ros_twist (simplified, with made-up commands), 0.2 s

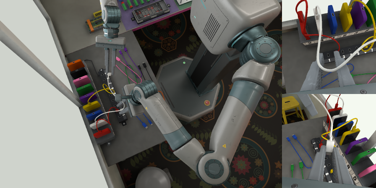R 572 -46 249, 39 67 -63, 86 -51 0, 16. L 595 138 230, 40 -14 -91, -11 -99 11, 25. Base. Camera 609 388 1226, -12 -27 -96, -91 42 0

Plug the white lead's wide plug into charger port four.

right_twist: {linear: {x: -0.095, y: 0.156, z: -0.155}, angular: {x: 0.00, y: 0.00, z: 0.00}}
right_gripper: {position: 0.000}
left_twist: {linear: {x: -0.109, y: -0.008, z: -0.032}, angular: {x: -0.49, y: 0.12, z: -0.46}}
left_gripper: {position: 0.025}
cmd_vel: {linear: {x: 0.000, y: 0.000}, angular: {z: 0.00}}
